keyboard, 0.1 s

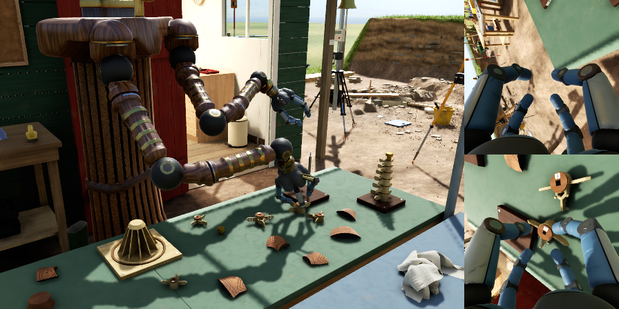R 270 694 1489, 34 85 41, -93 38 -2, 61, tips 0 -40 179, 40 0 179, 0 40 179, -40 0 179. L 340 467 1899, 77 64 -5, -49 53 -70, 57, tips 0 39 179, 39 0 178, 0 -39 179, -39 0 179. Base. Camera 769, 0 33 95, 100 0 0

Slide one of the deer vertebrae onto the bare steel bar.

R> d2 f10 w3
